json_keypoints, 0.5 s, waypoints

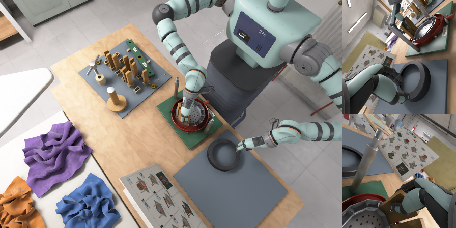R 500 63 106, 0 10 -100, 92 39 4, 10, tips 12 28 105, 20 50 105, 6 51 105. L 401 325 91, 18 5 -98, -84 53 -12, 26, tips 12 -20 105, 20 -59 105, 5 -58 105. Base. Camera 800 266 952, -28 -28 -92, -77 64 4
{"right": {"points": [499.9, 51.2, 225.4, 486.3, 56.8, 105.4, 514.1, 68.5, 106.6], "thumb": [12.0, 27.9, 105.0], "index": [19.9, 50.2, 105.5], "middle": [5.9, 51.2, 105.4]}, "left": {"points": [379.9, 318.7, 209.4, 381.5, 337.5, 88.6, 420.4, 312.9, 94.2], "thumb": [12.5, -19.6, 104.8], "index": [20.0, -58.9, 105.4], "middle": [5.4, -58.3, 105.4]}, "base": [0.0, 0.0, 0.000]}

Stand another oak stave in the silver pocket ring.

{"right": {"points": [500.1, 48.6, 288.6, 476.1, 49.2, 168.1, 524.0, 70.2, 170.1], "thumb": [12.9, 16.6, 105.0], "index": [19.9, 61.8, 105.4], "middle": [5.9, 61.4, 105.3]}, "left": {"points": [379.7, 318.4, 209.5, 381.1, 337.4, 88.8, 420.2, 312.7, 94.4], "thumb": [12.6, -19.6, 104.9], "index": [19.9, -58.8, 105.5]}, "base": [0.0, 0.2, 0.000]}
